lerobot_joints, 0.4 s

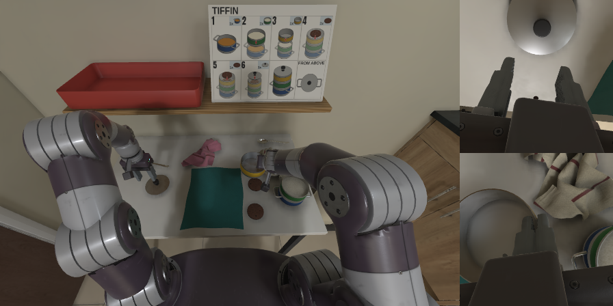R joints -11 -20 59 101 -72 11 86, 467 -153 145, 61 -7 -79, -11 -99 0, 5. L joints 23 19 19 97 0 45 -23, 419 343 115, -1 -1 -100, 0 -100 1, 50. Torso joints 582. Base. Head 0 48. Camera 21 1 707, 67 0 -74, 0 -100 0
{"right_j1.pos": -10.7, "right_j2.pos": -19.6, "right_j3.pos": 58.7, "right_j4.pos": 100.8, "right_j5.pos": -72.3, "right_j6.pos": 11.0, "right_j7.pos": 85.8, "right_grip.pos": 5, "left_j1.pos": 23.3, "left_j2.pos": 19.4, "left_j3.pos": 19.0, "left_j4.pos": 97.2, "left_j5.pos": 0.1, "left_j6.pos": 45.0, "left_j7.pos": -23.3, "left_grip.pos": 53, "t1.pos": 582.4, "forward.pos": 0.0, "left.pos": 0.0, "turn_left.pos": 0.0, "pan.pos": -0.1, "tilt.pos": 48.0}

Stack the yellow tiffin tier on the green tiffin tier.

{"right_j1.pos": -8.4, "right_j2.pos": -19.5, "right_j3.pos": 40.6, "right_j4.pos": 124.4, "right_j5.pos": -92.9, "right_j6.pos": 13.9, "right_j7.pos": 111.9, "right_grip.pos": 0, "left_j1.pos": 23.3, "left_j2.pos": 18.1, "left_j3.pos": 21.9, "left_j4.pos": 95.6, "left_j5.pos": 0.1, "left_j6.pos": 45.0, "left_j7.pos": -23.3, "left_grip.pos": 53, "t1.pos": 584.5, "forward.pos": -0.1, "left.pos": 0.1, "turn_left.pos": 0.0, "pan.pos": -0.1, "tilt.pos": 48.0}
